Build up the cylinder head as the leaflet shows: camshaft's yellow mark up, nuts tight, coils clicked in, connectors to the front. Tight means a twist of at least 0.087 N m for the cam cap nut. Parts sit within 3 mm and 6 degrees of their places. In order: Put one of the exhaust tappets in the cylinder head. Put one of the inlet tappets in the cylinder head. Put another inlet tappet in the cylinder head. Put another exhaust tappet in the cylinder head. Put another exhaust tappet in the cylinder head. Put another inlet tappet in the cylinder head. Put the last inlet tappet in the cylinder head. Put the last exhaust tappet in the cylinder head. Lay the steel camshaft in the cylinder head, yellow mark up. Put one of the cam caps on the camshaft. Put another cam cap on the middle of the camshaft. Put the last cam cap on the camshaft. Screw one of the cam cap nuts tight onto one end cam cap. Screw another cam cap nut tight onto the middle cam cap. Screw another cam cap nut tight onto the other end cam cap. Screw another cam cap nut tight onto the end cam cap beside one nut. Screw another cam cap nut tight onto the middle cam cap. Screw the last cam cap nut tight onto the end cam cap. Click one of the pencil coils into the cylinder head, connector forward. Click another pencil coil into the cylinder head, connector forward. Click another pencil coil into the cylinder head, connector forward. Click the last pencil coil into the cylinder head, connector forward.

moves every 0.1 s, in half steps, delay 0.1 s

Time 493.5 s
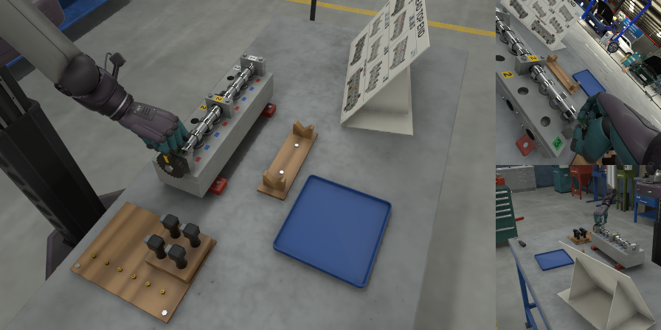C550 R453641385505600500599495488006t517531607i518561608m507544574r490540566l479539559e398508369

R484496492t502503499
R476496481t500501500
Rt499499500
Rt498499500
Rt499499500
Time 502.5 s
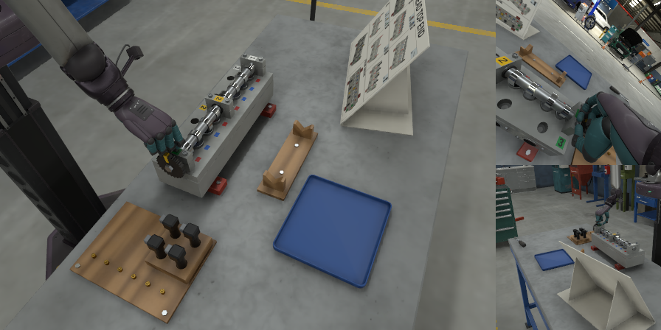C550 R451641383503600498586497449000t516537606i519557608m507544565r490541558l479540553e408505382

R496502501500512500500t502506497i501494497m500500501r500500501
Rt501499500i500501500r500499501l500500501
Rt500496500i500503500
Rt500494502i499505500
R498500499t500496500
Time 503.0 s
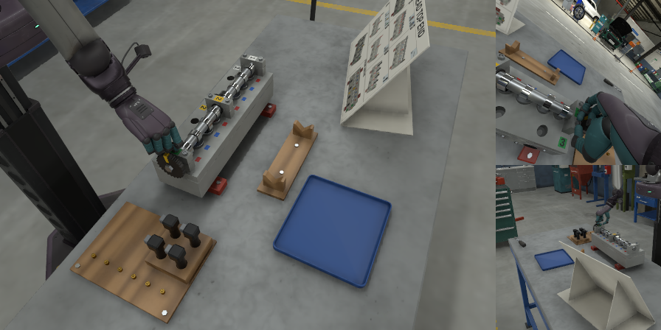C550 R450642383503600498583497444004t516533606i519560608m507544566r490540559l478540553e409505384

Ri500502500
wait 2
Rt501500500m500500504r500500502l500500502
R498496499i499500499m500500506l500500503
R498494499m500500506r500501504l500500503
R498492499m500500504r500500504
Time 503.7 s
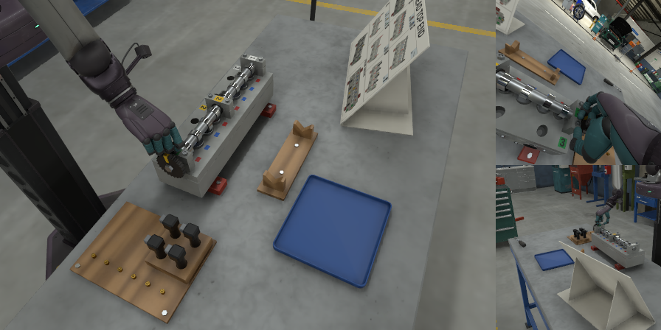C550 R451641383503600498583497444006t517532606i518562608m507544571r490540561l478540556e409505384

Rr500500504l500500502
R498496501
Rm499500501r500500502
Rl501499502
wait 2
R498498499500474500500t501501500i500499500
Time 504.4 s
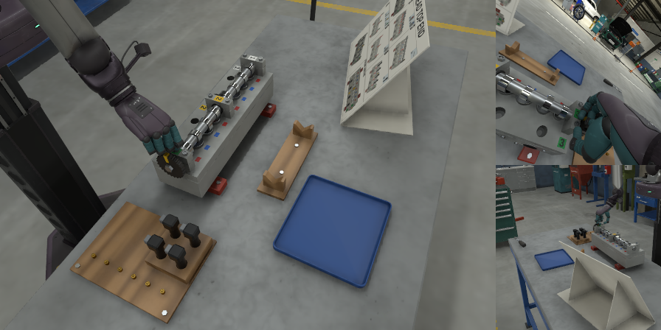C550 R451641383503600498583497444006t517532606i518562608m506543574r490540566l479539560e409504384

R498498499500448500500t501504499i501496499m500500498r500501498l500500498
R498498499500426500500t501501500i500499500m501500500r499500500l501500500
R498498499500416500500t500500501m500500501r500500501l500500501
R498500499502412501500r500500501l500500501
R496500499502408501500
